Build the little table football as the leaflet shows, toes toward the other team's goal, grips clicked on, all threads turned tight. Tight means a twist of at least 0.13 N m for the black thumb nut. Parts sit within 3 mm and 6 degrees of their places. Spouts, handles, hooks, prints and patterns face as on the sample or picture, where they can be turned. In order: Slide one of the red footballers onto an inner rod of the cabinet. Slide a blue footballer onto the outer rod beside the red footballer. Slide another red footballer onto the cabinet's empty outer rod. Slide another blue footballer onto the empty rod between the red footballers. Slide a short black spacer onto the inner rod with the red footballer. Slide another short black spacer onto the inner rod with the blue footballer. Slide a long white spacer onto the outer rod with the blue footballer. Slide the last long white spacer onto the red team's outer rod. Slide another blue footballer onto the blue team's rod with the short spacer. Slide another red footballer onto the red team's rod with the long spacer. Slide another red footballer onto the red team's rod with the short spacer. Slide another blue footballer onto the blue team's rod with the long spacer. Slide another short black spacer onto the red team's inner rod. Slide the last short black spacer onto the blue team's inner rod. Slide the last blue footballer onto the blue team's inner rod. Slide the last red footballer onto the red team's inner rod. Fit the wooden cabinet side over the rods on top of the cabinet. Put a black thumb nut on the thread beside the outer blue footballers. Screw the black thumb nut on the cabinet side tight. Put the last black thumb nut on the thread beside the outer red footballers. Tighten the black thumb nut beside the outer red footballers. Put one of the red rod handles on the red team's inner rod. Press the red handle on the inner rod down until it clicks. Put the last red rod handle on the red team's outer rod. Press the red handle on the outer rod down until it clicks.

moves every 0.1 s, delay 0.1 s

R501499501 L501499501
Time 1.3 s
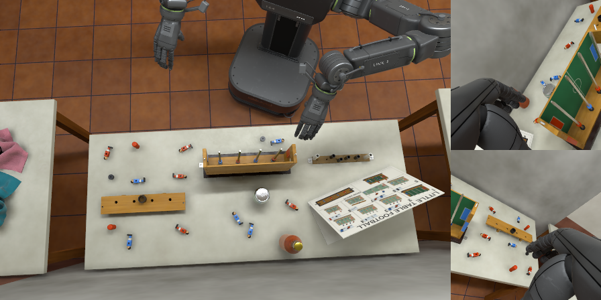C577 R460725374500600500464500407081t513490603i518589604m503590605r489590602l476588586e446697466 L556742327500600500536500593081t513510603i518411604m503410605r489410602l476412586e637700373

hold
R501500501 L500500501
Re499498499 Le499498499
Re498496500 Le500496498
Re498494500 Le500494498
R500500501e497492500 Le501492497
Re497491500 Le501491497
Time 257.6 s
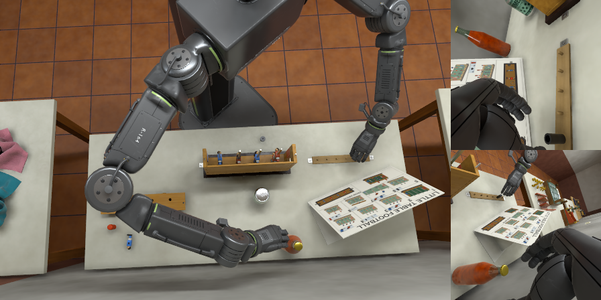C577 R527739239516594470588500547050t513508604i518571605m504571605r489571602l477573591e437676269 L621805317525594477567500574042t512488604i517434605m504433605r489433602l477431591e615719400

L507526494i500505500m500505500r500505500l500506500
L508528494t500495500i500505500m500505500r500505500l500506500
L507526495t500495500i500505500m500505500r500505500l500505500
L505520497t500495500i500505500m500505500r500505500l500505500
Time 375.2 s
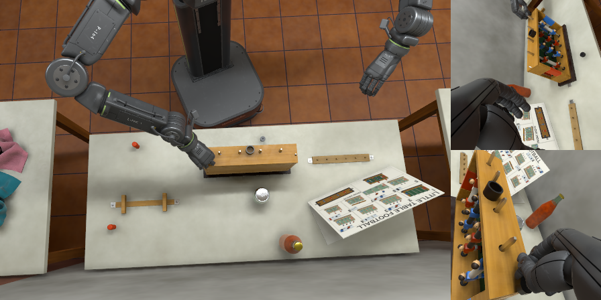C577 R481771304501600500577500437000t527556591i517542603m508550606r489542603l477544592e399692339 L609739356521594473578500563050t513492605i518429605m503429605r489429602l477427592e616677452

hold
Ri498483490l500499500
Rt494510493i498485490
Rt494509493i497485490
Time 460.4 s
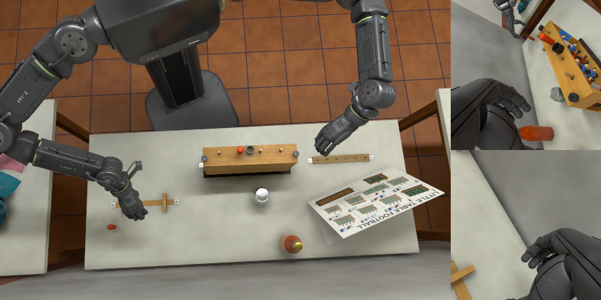C577 R424783265496600501541502409049t513508604i518570605m503570605r490570602l477572592e354700308 L573738309513594469592500538050t513492605i518430605m503429605r489429602l477427592e582689402

R447524472499525500500e499502502
R449524473499525499500
R451524475499525499500
R454524477499525499500
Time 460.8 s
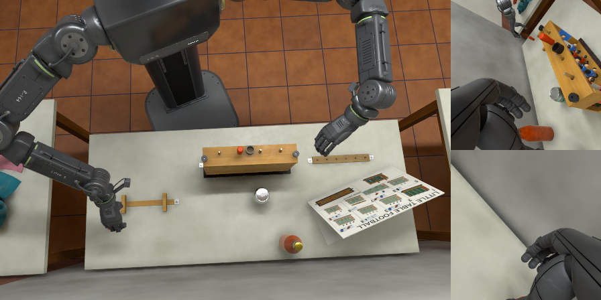C577 R405792254498600502511502401049t513508604i518570605m503570605r490570602l477572592e353701309 L573738309513594469592500538050t513492605i518430605m503429605r489429602l477427592e582689402

R460523479499524499500
R471520485499520499500
R482515491498516500500
hold
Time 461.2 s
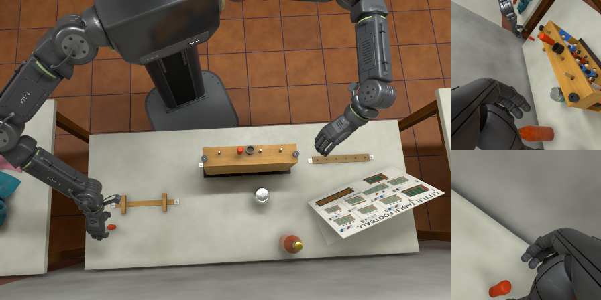C577 R392800247500600501485501401049t513508604i518570605m503570605r490570602l477572592e355705309 L573737309513594469592499538050t513492605i518430605m503429605r489429602l477427592e582689402

R497503499499505500500
hold
R500500501
hold
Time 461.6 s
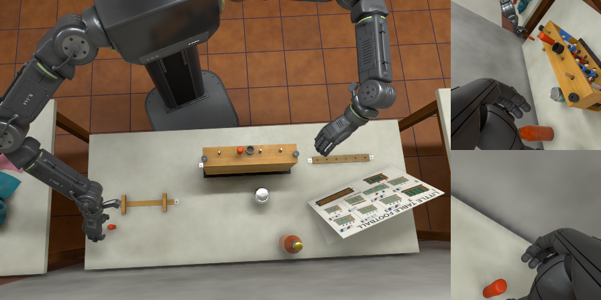C577 R391801247500600500479500402049t513508604i518570605m503570605r490570602l477572592e356706309 L573738309513594469592500538050t513492605i518430605m503429605r489429602l477427592e582689402

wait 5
R501509499t500506500i500495500m500495500r500495500l500495500
R502520498
R502529498t500506500i500495500m500495500r500495500l500495500
R501531499499499500500t500504500i500495500m500495500r500495500l500495500
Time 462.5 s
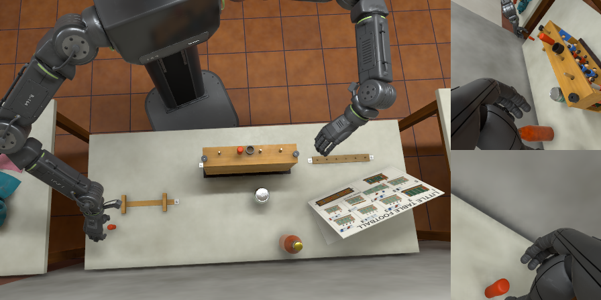C577 R391805246500600501479501402040t513513604i518566605m503566605r490566602l477567592e359710308 L573738309513594469592500538050t513492605i518430605m503429605r489429602l477427592e582689402

R501528500t499504500i500495500m500495500r500495500l500495500
R500522501i500495500m500495500r500494500l500495500
R500513501t500503500i500496500m500495500r500494500l500495500
Rt500503500i500496500m500495500r500494500l500495500
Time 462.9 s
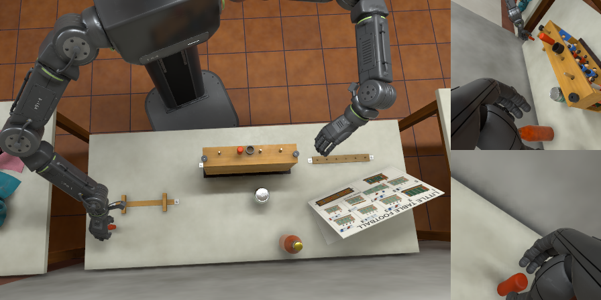C577 R392814246500600500480500402032t512517604i518561605m504561605r490561602l477562592e362715308 L573738309513594469592500538050t513492605i518430605m503429605r489429602l477427592e582689402

Rt500504500i500496500m500494500r500494500l500495500
Rt500504500i500496500m500494500r500494500l500495500
Rt500504500i500496500m500494500r500494500l500495500
Rt500504500i500496500m500494499r500494500l500495500
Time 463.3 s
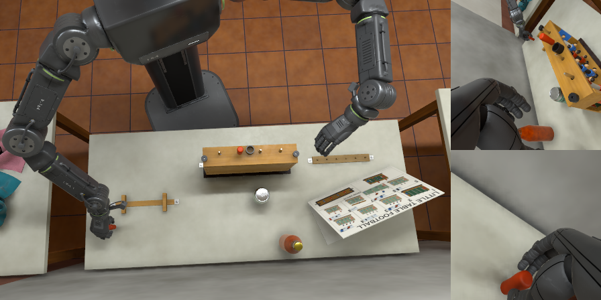C577 R392815246500600500480500402022t513520604i518556605m504554606r490553602l477556592e363716308 L573738309513594469592500538050t513492605i518430605m503429605r489429602l477427592e582689402

Rt500504500i500496500m500494499r500494500l500495500
Rt500499500i500495500m500500499r500494500l500495500
Ri500495500r500494500l500495500
Ri500495500l500495500
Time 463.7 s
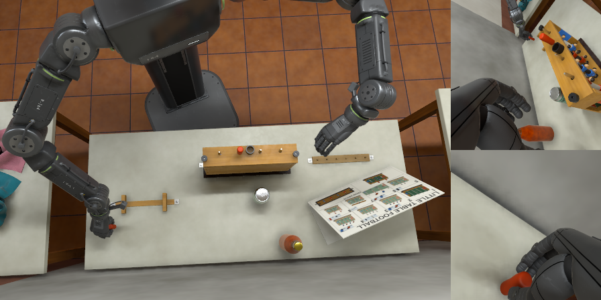C577 R392815246500600500480500402017t513521605i518551605m503551605r489545603l477549592e363716308 L573738309513594469592500538050t513492605i518430605m503429605r489429602l477427592e582689402

Rt500509498i500499499m500497499r500501499l500498500
Rt501515497i500497498m500496499
Rt501511498i500499499m500497500
Rt501509498i500496498m500496499
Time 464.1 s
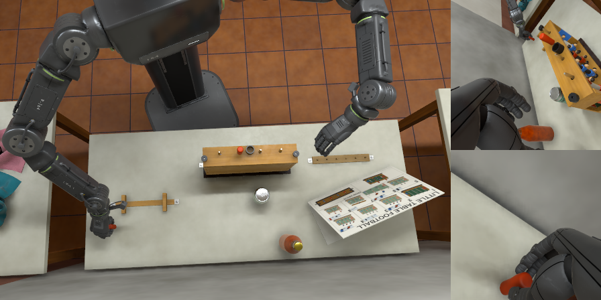C577 R392815246500600500480500402015t513524604i518551605m503551605r490544602l477546592e363716308 L573738309513594469592500538050t513492605i518430605m503429605r489429602l477427592e582689402

Rt501510498i499494498m500495498
Rt501511497i499493498m500494498
Rt500512497r500499500
Ri500493498m501494498
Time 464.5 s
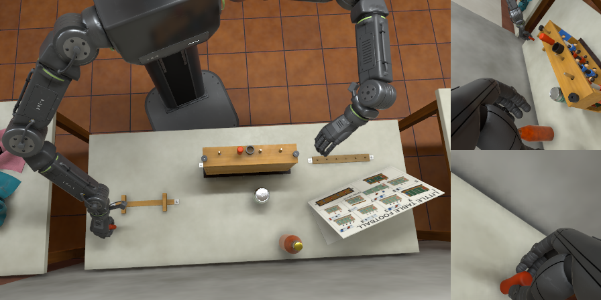C577 R392815246500600500480500402014t513524604i517550605m503551605r489545602l477546592e363716308 L573738309513594469592500538050t513492605i518430605m503429605r489429602l477427592e582689402

hold
hold
R499494500e499494496
R501488501
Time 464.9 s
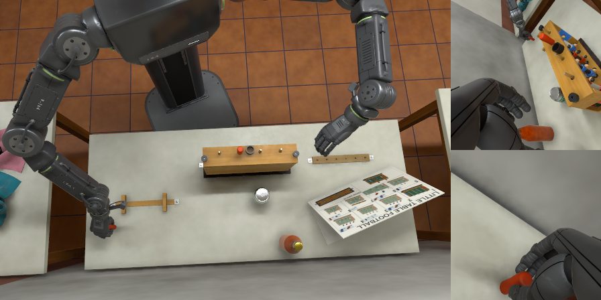C577 R392815246500600500480500402014t513524604i518550605m503551606r489544602l477546592e363716308 L573738309513594469592500538050t513492605i518430605m503429605r489429602l477427592e582689402

R508477503499499500500t500513496
R518469507499496500500
R533465512499491500500i499493497m500493497
R547466516499486500500t501515496i499492497
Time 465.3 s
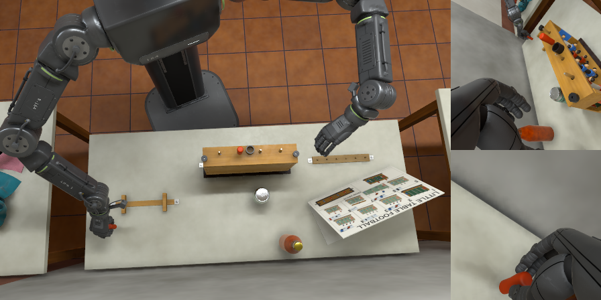C577 R395808247500600499482499402014t513524604i518550605m503551606r489544602l477546592e360711308 L573738309513594469592500538050t513492605i518430605m503429605r489429602l477427592e582689402

R556468519499483500500t501516495i499491497m500492497
R560470522499482500500
R561471523499482499500e507497492
R562472523499481499500e510499490
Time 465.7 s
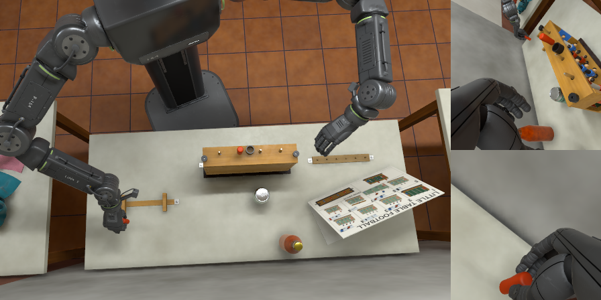C577 R413797253500600498500498400013t513524604i517550605m503550606r489544602l477546592e360709307 L573738309513594469592500538050t513492605i518430605m503429605r489429602l477427592e582689402

R562473524500481499500e514501488
R562474524500481500500e516504487
R561474524500482500500e518505487
R562474525500482499500e523507486
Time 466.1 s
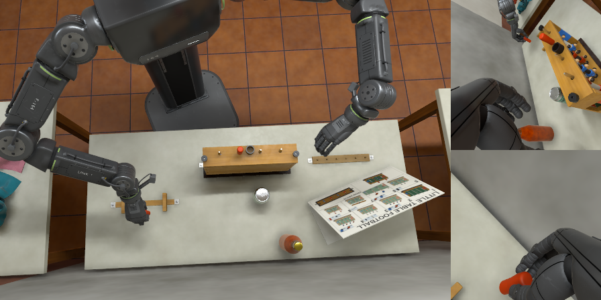C577 R431790260500600497519497402013t513524604i517550605m503550606r489544602l477546592e363709304 L573738309513594469592500538050t513492605i518430605m503429605r489429602l477427592e582688402

R561474525500482499500e526507485
R561475526500482499500e529507484
R561476526500482499500e533507483
R561476526500481499500e536506483
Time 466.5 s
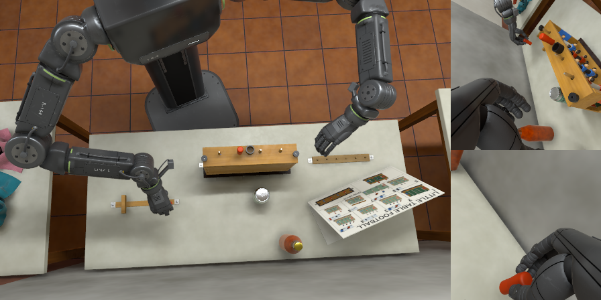C577 R452781268501600497539497408013t513524604i517550605m503550606r489544602l477546592e371711299 L573738309513594469592500538050t513492605i518430605m503429605r489429602l477427592e582689402

R561476526500481500500t500515496m501492496e540505483
R561476527500481500500e543504484
R561476527500481500500e546502484
R561477528500481499500e548501486
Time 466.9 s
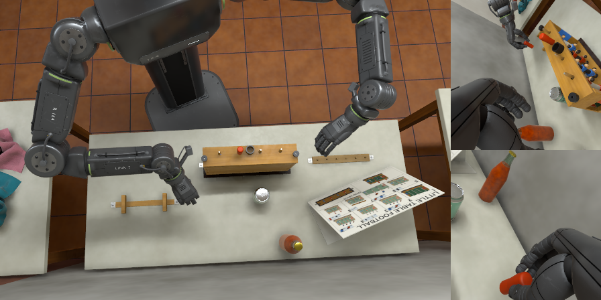C577 R472774276502600497557497418013t513524605i517550605m503550605r489544602l477546592e384713293 L573738309513594469592500538050t513492605i518430605m503429605r489429602l477427592e582688402

R561477528500481499500e550498487
R561477528500481499500
R560477529500481500500
R560478529500480500500
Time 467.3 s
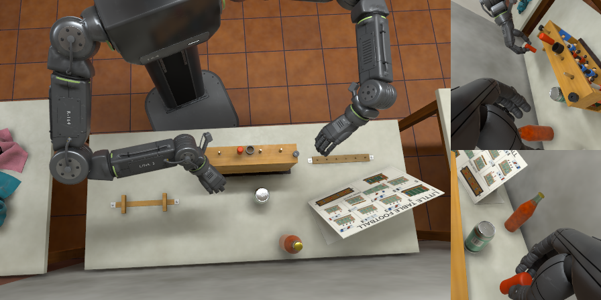C577 R493766285503600498574496432014t513524605i517549605m503550605r489544602l477546592e400713289 L573738309513594469592500538050t513492605i518430605m503429605r489429602l477427592e582688402

R560479530501480500500e556490496
R560479531501480500500e557488499
R560480531501480500500e558486503
R560481532500480500500e558487508
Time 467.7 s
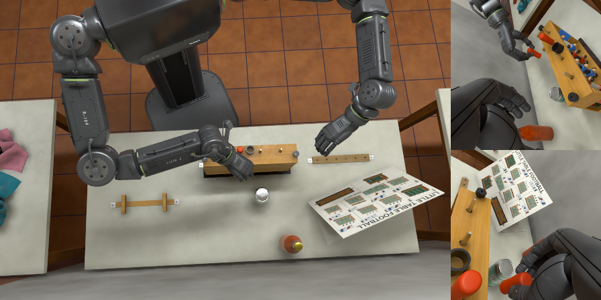C577 R513760295502600499587498451014t513524605i517549605m503550605r489544602l477546592e418710287 L573738309513594469592500538050t513492605i518430605m503429605r489429602l477427592e582689402

R560483533500479500500e559486512
R558485533500480501500e558485516
R548491528500485501500t499516495i500493497m501492496
R536497521500492501500
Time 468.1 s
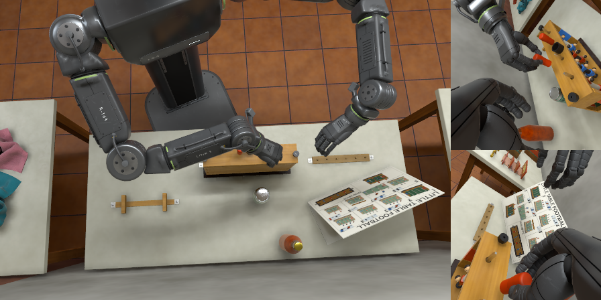C577 R536753307501600500597499475014t513524605i517549605m503550605r489544602l477546592e442705292 L573738309513594469592500538050t513492605i518430605m503429605r489429602l477427592e582688402

R520501513
hold
hold
hold
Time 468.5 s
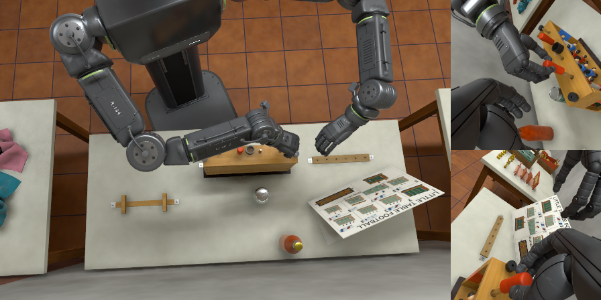C577 R543754311500600500598500479014t512524605i518549605m503550605r489544602l477546592e448704295 L573738309513594469592500538050t513492605i518430605m503429605r489429602l477427592e582688402

hold
hold
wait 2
R497499500
hold
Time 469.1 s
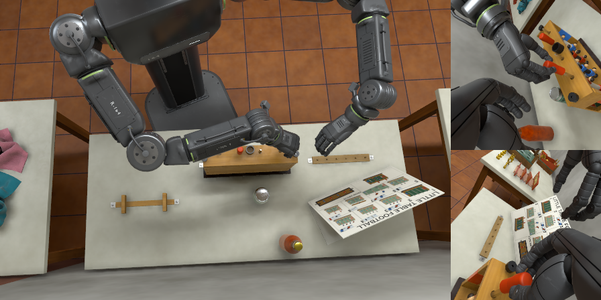C577 R543754311500600500598500479014t512524605i518549605m503550605r489544602l477546592e448705295 L573738309513594469592500538050t513492605i518430605m503429605r489429602l477427592e582688402

hold
hold
Rt501516495i499493498
hold
hold
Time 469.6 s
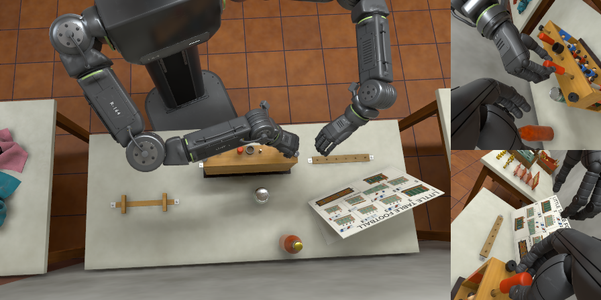C577 R543754311500600500598500479014t512524605i518550605m503550605r489544602l477546592e447705295 L573738309513594469592500538050t513492605i518430605m503429605r489429602l477427592e582688402

R499501500499499501500
R500503500497499503500
R501505501495499505500
R501505501494500506500
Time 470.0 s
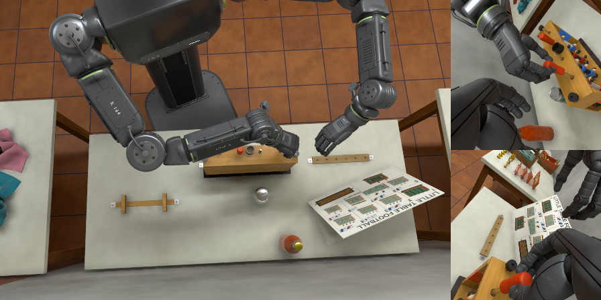C577 R543754311498600498598502480014t513524605i518550605m503550605r489544602l477546592e449704296 L573738309513594469592500538050t513492605i518430605m503429605r489429602l477427592e582688402

R501505501
R500505501
R499505501
R498505501
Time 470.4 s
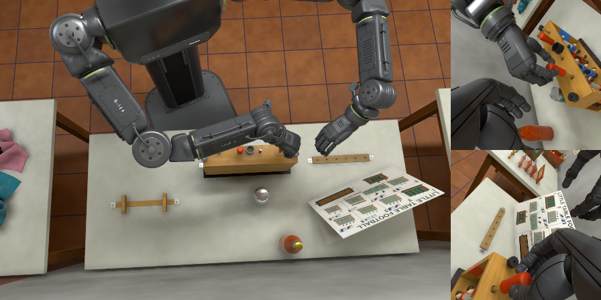C577 R544756311493600494598505480014t513524605i518550605m503550605r489544602l477546592e451704297 L574738309513594469592500538050t513492605i518430605m503429605r489429602l477427592e582688402

R498505501
R499505501
R499505501
R499505501m501491495
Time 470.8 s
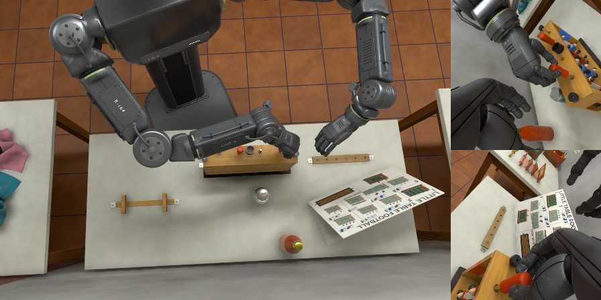C577 R544758311493600494598505480014t513524605i518550605m503550605r489544602l477546592e451705298 L573738309513594469592500538050t513492605i518430605m503429605r489429602l477427592e582688402

R498505500
R498505500
hold
hold
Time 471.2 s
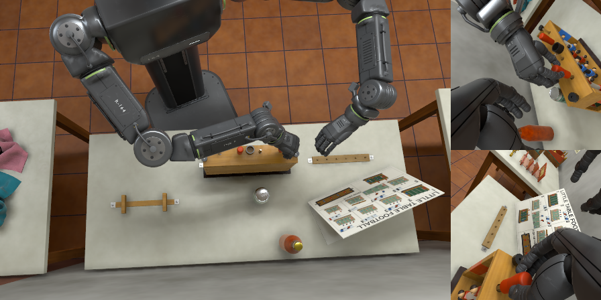C577 R544760311493600494598505480014t513524605i518550605m504550605r489544602l477546592e451706298 L573738309513594469592500538050t513492605i518430605m503429605r489429602l477427592e582688402

hold
hold
Rt500510498i500496499m500494498
Rt500502500i500499500m500499500
Rt500499500i500501500m500501500r500501500l500501500
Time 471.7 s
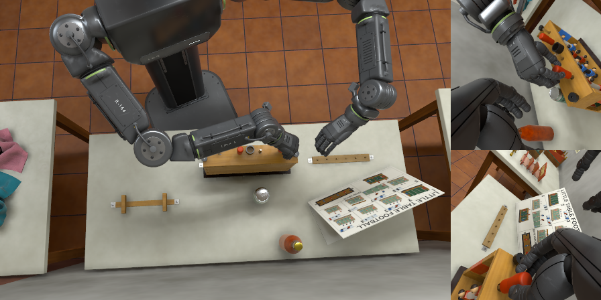C577 R544761311493600494598505480015t513523605i518550606m504551605r489544602l477546592e451706298 L573738309513594469592500538050t513492605i518430605m503429605r489429602l477427592e582688402

Rt500499500i500502500m500501500r500502500l500502500
Rt500499499m500502499r500503500l500503500
Rt500498500i500503500m500503500r500503500l500503500
Rt500494500i500508500m500507500r500509500l500508500
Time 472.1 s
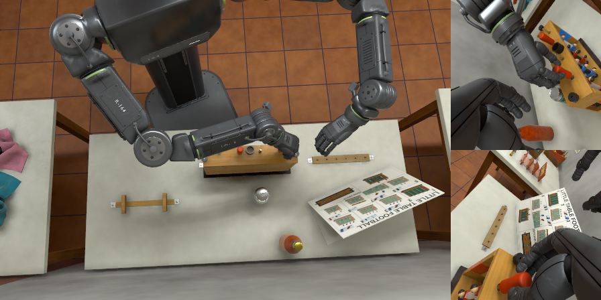C577 R544761311493600494598505480018t513521605i518552606m504553605r489546602l477548592e451706298 L573738309513594469592500538050t513492605i518430605m503429605r489429602l477427592e582688402

Rt500496500r500509500l500512500
Rt500499500r500510500
Rm499502500r500508500l500507500
hold
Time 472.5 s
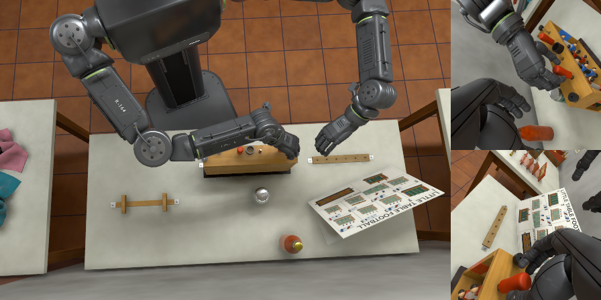C577 R544761311493600494598505480029t513518605i518560606m504559605r489557602l476560592e451706298 L573738309513594469592500538050t513492605i518430605m503429605r489429602l477427592e582688402

hold
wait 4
R499496501
R499489501
R499481501
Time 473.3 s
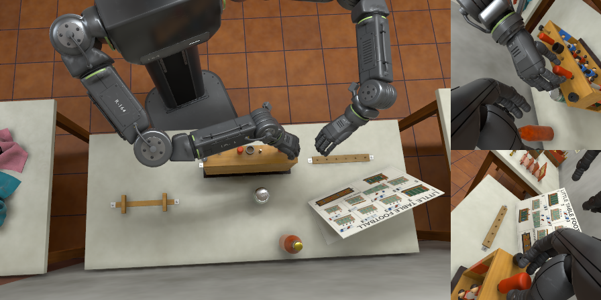C577 R544760311493600494598505480029t513518605i518560606m503560605r489561602l476562592e451706298 L573738309513594469592500538050t513492605i518430605m503429605r489429602l477427592e582688402

R499476500
R498477500501500499500
R496484499505500495500
R495491499507500493500
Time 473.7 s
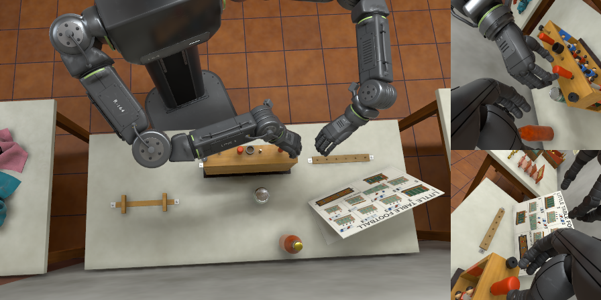C577 R544753311494600494598505480029t513518605i518560606m503560605r489561602l476562592e450703296 L573738309513594469592500538050t513492605i518430605m503429605r489429602l477427592e582688402

R495497499506500494500
hold
hold
hold
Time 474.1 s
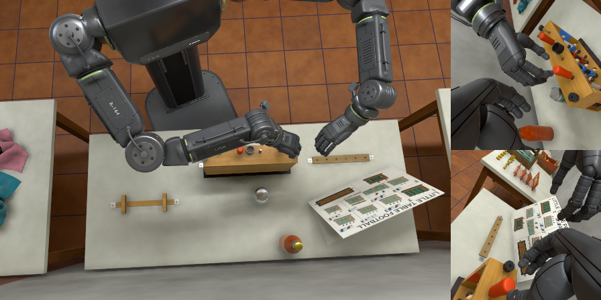C577 R543752310500600500598500480029t513518605i518560606m503560605r489561602l476562592e447705295 L573738309513594469592500538050t513492605i518430605m503429605r489429602l477427592e582688402

hold
hold
Rt500507500i500495500m500496500r500496500l501496500
Ri500494500m500495500l501495500
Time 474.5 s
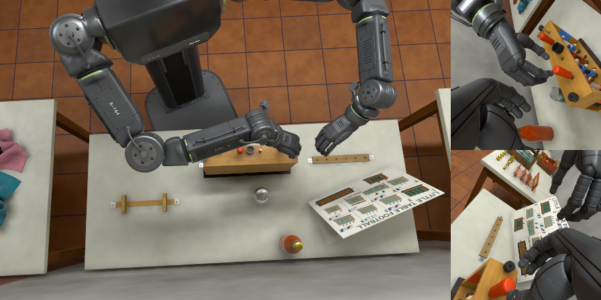C577 R543752310500600500598500480029t513519605i518560606m503560605r489561602l476562592e447705295 L573738309513594469592500538050t513492605i518430605m503429605r489429602l477427592e582688402

R499499500t500507500i500494500m500495500r500496500l500495500
Rt500506500i500494500m500495500r500496500l500495500
Rt500505500i500494500m500495500r500496500l500495500
Rt500505500i500494500m500495500r500496500l500494500
